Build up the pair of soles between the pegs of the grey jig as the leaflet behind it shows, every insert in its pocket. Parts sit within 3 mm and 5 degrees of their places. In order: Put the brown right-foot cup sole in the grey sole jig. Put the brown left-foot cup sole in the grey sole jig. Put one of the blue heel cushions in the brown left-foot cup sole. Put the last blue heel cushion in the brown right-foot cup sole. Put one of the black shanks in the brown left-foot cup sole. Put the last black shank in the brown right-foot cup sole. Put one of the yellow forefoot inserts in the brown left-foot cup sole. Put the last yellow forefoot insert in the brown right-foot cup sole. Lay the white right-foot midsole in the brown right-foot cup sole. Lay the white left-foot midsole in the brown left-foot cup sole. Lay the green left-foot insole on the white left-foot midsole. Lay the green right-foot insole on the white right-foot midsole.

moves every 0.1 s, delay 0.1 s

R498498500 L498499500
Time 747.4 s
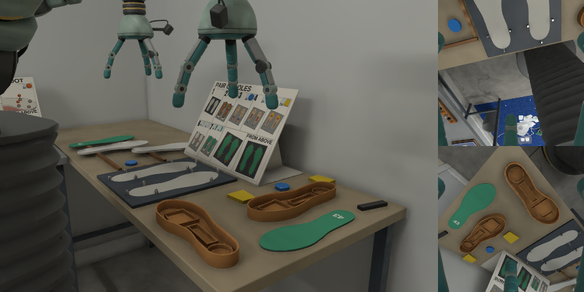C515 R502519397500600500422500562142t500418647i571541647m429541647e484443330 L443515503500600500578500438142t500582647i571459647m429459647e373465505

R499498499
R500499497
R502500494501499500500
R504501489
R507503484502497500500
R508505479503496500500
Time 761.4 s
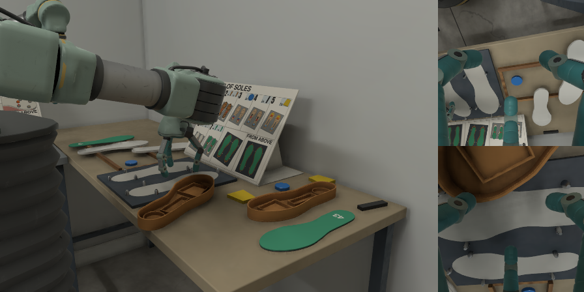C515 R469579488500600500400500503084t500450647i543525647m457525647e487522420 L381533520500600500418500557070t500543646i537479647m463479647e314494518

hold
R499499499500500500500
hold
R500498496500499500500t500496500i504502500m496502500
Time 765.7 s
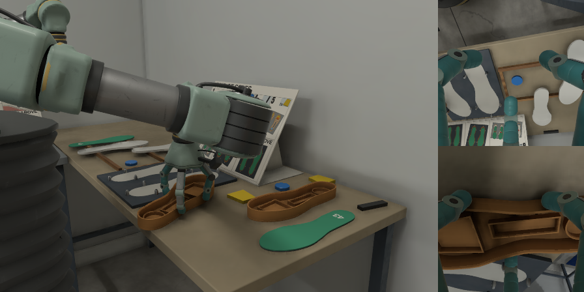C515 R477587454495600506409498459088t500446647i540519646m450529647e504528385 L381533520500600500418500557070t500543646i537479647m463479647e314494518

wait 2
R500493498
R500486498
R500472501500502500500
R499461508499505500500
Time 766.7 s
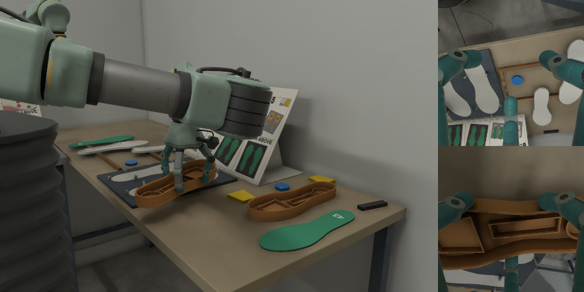C515 R476574462497600504404498471087t500447646i540518646m450530647e502520396 L381533520500600500418500557070t500543646i537479647m463479647e314494518

R482497564497524498500
R483504560497523498500
R486513546498517498500
R490519531499511499500
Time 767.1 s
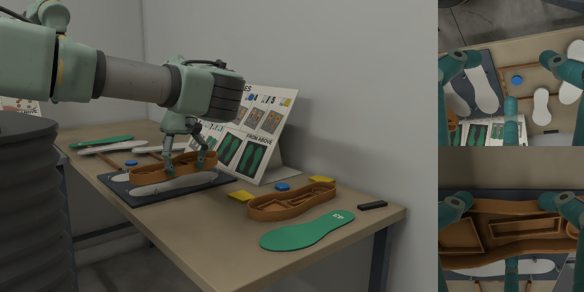C515 R470574483499600500400499498087t500447646i540518646m450530647e491519416 L381533520500600500418500557070t500543646i537479647m463479647e314494518

R495518516 L500498498
hold
hold
hold
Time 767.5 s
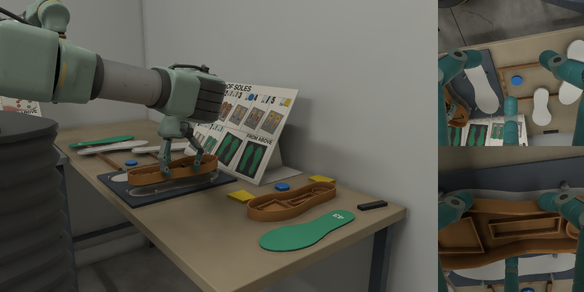C515 R469579488499600499400499502087t500447646i540518646m450530647e487521420 L381533520500600500418500557070t500543646i537479647m463479647e314494518

R500498498501500499500
hold
R500498498
hold
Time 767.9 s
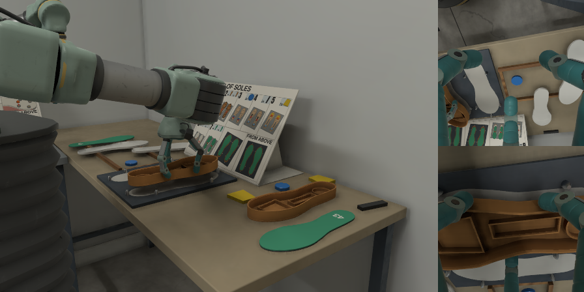C515 R469579488500600500400500502087t500447646i540518646m450530647e488521419 L381533520501600500418500557070t500543646i537479647m463479647e313494518

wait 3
R501498498
hold
hold
R500503498500501501500
R500508498
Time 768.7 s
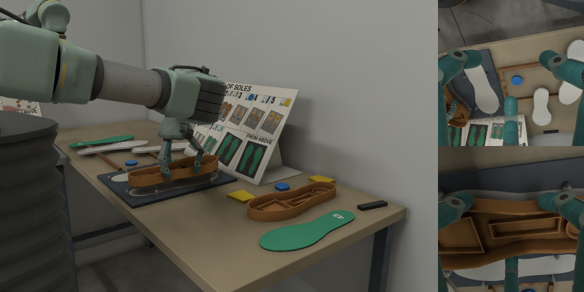C515 R469579487500600500400500502087t500447646i540518646m450530647e488521419 L381533520500600500418500557070t500543646i537479647m463479647e313494518

R499512498
R499513498
R500512498
R500511498
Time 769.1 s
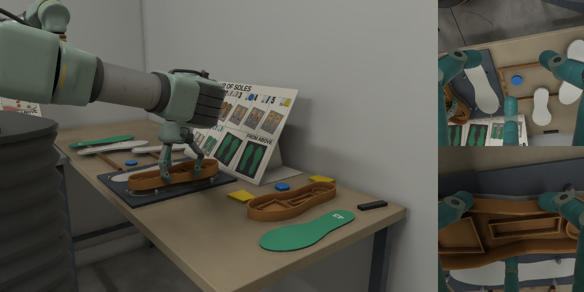C515 R469584487499600500400499503087t500447646i540518646m450530647e487524419 L381533520500600500418500557070t500543646i537479647m463479647e313494518

R500507499
hold
hold
hold
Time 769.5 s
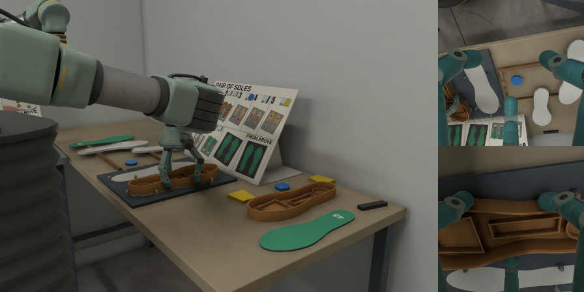C515 R469586487499600500400499503087t500447646i539518646m450530647e487526419 L381533520500600500418500557070t500543646i537479647m463479647e313494518

hold
Rt500507500i492499499m517489499
Rt500500501i501505501m508494500
Rt500492500i512511501m498500500
Rt500490500i516513500m494502500
Rt500490499i516514499m494502500
Ri509508499
